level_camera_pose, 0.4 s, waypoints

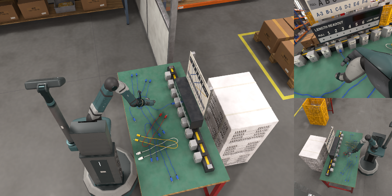R 2 1742 1299, 15 63 76, 93 18 -33, 16, tips 15 25 124, 15 69 125, 7 44 74. Base. Camera 1874, -2 80 60, 100 2 0
R500935575515563576593518467016t500500500i500500500m500500500 B500500500

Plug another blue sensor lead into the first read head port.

R500936575515564576593518467016m500501499 B577500499
